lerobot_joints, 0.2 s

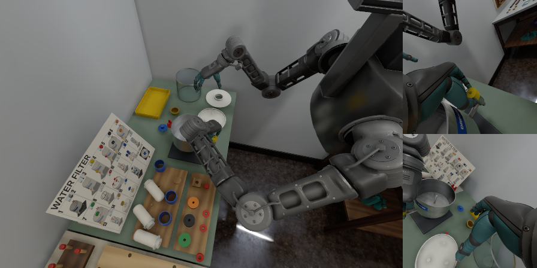R joints 21 13 -11 123 22 -102 3, 508 -172 1033, 0 0 -100, 94 35 0, 96, tips 15 -12 123, 21 106 124, 4 106 125, -13 107 122. L joints 50 26 -63 86 98 -82 -78, 440 20 901, -8 -11 -99, 58 81 -14, 14, tips 16 -27 124, 15 -67 125, 7 -45 63, -10 -42 57. Torso joints 392. Base. Camera 434 517 1638, 8 -56 -82, -98 -19 3
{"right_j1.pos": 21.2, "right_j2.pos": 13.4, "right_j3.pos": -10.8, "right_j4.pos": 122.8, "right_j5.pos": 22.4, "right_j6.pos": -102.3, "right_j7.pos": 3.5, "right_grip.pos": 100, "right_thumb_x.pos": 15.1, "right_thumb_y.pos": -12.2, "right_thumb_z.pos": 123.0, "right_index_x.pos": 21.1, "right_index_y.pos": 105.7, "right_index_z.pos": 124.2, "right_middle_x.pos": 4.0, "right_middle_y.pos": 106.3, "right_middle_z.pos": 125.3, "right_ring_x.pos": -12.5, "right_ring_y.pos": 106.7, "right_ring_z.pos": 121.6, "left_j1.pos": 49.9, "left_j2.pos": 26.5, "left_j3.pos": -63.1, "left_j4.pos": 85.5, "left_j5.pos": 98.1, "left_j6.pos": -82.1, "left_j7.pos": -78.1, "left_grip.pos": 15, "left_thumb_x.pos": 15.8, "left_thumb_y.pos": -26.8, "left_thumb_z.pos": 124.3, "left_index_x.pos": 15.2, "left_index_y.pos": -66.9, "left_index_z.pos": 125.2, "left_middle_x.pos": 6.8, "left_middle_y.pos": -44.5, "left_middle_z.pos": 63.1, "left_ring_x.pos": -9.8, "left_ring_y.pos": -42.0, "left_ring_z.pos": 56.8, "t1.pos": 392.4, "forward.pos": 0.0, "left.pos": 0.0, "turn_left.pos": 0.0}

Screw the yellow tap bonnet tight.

{"right_j1.pos": 21.1, "right_j2.pos": 13.3, "right_j3.pos": -10.8, "right_j4.pos": 122.9, "right_j5.pos": 22.4, "right_j6.pos": -102.3, "right_j7.pos": 3.5, "right_grip.pos": 100, "right_thumb_x.pos": 14.9, "right_thumb_y.pos": -12.0, "right_thumb_z.pos": 123.1, "right_index_x.pos": 21.1, "right_index_y.pos": 105.6, "right_index_z.pos": 124.3, "right_middle_x.pos": 3.9, "right_middle_y.pos": 106.3, "right_middle_z.pos": 125.3, "right_ring_x.pos": -12.6, "right_ring_y.pos": 106.7, "right_ring_z.pos": 121.6, "left_j1.pos": 51.9, "left_j2.pos": 23.4, "left_j3.pos": -64.2, "left_j4.pos": 81.1, "left_j5.pos": 99.6, "left_j6.pos": -88.3, "left_j7.pos": -85.2, "left_grip.pos": 0, "left_thumb_x.pos": 15.9, "left_thumb_y.pos": -35.7, "left_thumb_z.pos": 122.3, "left_index_x.pos": 16.6, "left_index_y.pos": -58.2, "left_index_z.pos": 123.3, "left_middle_x.pos": 6.8, "left_middle_y.pos": -44.6, "left_middle_z.pos": 62.8, "left_ring_x.pos": -9.8, "left_ring_y.pos": -42.9, "left_ring_z.pos": 55.9, "t1.pos": 392.5, "forward.pos": 0.0, "left.pos": 0.0, "turn_left.pos": 0.0}
